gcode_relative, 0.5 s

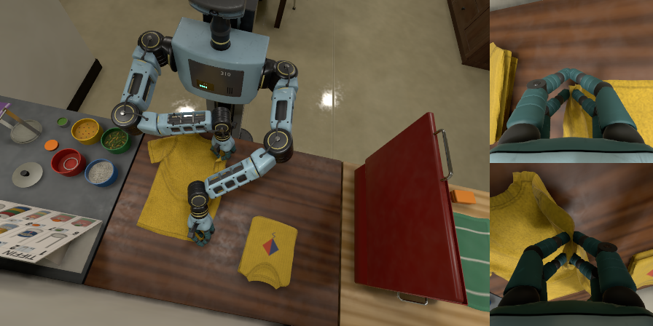R 315 79 886, 11 9 -99, 33 93 13, 0, tips 18 -8 131, 19 7 132, -19 2 130, -19 -13 130. L 657 71 851, 55 15 -82, -1 -98 -19, 0, tips 19 3 132, 19 -7 133, -19 -9 133, -19 8 132. Base. Camera 711 149 1783, -39 2 -92, -19 98 10

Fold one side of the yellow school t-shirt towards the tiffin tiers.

T1 G91 G1 X-0.2 Y-6.5 Z-1.1 A0.1 B-0.3 C-1.6 S0.0
T2 G91 G1 X-0.3 Y-5.8 Z-0.7 A0.5 B-0.1 C0.1 S0.0
